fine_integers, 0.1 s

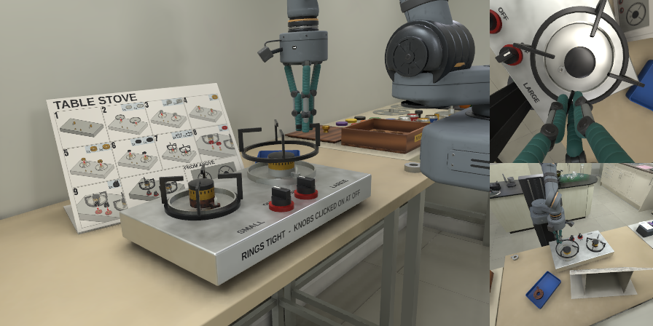R 445 70 180, -1 0 -100, 97 25 -1, 10. Camera -94 811 356, 68 -69 -27, -72 -69 -5
44453,6970,18001,-19160,-24794,16,1027

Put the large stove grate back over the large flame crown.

44433,6467,15901,-19190,-24846,-23,26
